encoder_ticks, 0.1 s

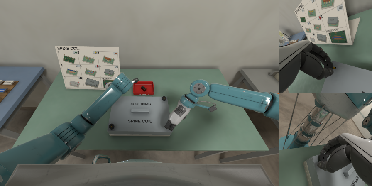R joints 59 49 -85 105 101 -67 -83, 306 -165 130, 0 0 -100, -62 79 0, 20, tips 15 29 124, 25 64 125, 7 64 125. L joints 31 6 -42 88 -15 -106 84, 484 145 126, 0 0 -100, -62 -79 0, 19, tips 15 -29 124, 24 -64 126, 7 -64 125. Torso joints 460. Base. Head 0 53. Camera 101 0 668, 60 0 -80, 0 -100 0
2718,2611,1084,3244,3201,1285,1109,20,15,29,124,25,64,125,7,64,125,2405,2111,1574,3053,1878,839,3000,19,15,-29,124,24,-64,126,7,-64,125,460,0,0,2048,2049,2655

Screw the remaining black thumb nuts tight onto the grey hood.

2763,2502,1045,3165,3212,1140,928,5,16,42,120,23,58,123,6,57,123,2405,2112,1574,3055,1878,839,2999,5,17,-43,120,23,-55,124,6,-58,123,459,0,0,2048,2048,2656
